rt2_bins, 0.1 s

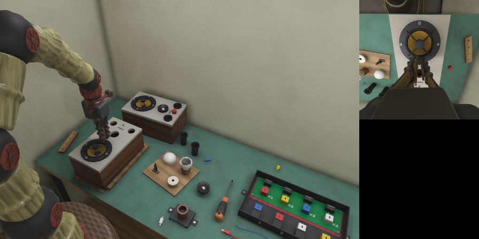R 431 261 174, 0 0 -100, -15 99 0, 8. Base. Camera -30 -477 954, 61 45 -65, 59 -81 0

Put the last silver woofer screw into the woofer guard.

0 128 128 126 128 128 128 254 128 128 128
